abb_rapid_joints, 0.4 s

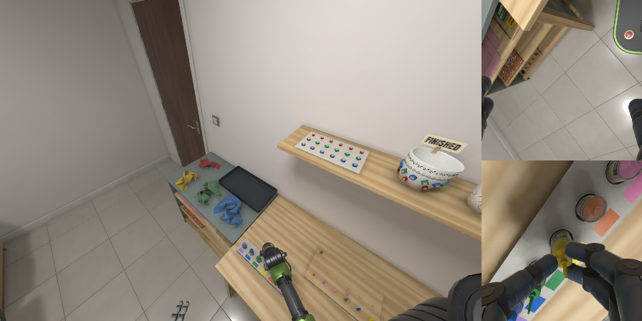R joints -14 -13 92 -14 -44 -158, 410 -156 869, -6 -1 -100, -100 2 6, 5, tips 0 -12 144, 12 12 147, -12 8 146. L joints -6 -56 137 0 -92 1, 166 212 1011, 48 -5 -88, -87 8 -48, 126, tips 0 75 145, 12 -74 147, -12 -74 147. Torso joints 829. Base. Camera 115 -3 1845, 76 -3 -65, -4 -100 0
T_ROB_R: MoveAbsJ [-14.3,-13.1,92.3,-14.2,-44.4,-157.6], vmax, fine, tool0;
T_ROB_R: g_MoveTo 5.0;
T_ROB_R: Set_thumb [0.0,-12.2,144.5];
T_ROB_R: Set_index [11.5,11.5,146.6];
T_ROB_R: Set_middle [-11.5,8.3,146.5];
T_ROB_L: MoveAbsJ [-6.0,-56.3,137.4,0.3,-92.3,0.8], vmax, fine, tool0;
T_ROB_L: g_MoveTo 126.1;
T_ROB_L: Set_thumb [0.0,75.2,145.4];
T_ROB_L: Set_index [11.5,-74.1,146.5];
T_ROB_L: Set_middle [-11.5,-74.1,146.5];
Set_torso [829.2];
Set_base [0.0,0.0,0.0];

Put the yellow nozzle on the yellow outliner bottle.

T_ROB_R: MoveAbsJ [-14.6,-12.7,91.1,-15.4,-43.9,-155.6], vmax, fine, tool0;
T_ROB_R: g_MoveTo 0.0;
T_ROB_R: Set_thumb [0.0,-3.2,140.5];
T_ROB_R: Set_index [11.5,2.6,142.6];
T_ROB_R: Set_middle [-11.5,2.3,144.5];
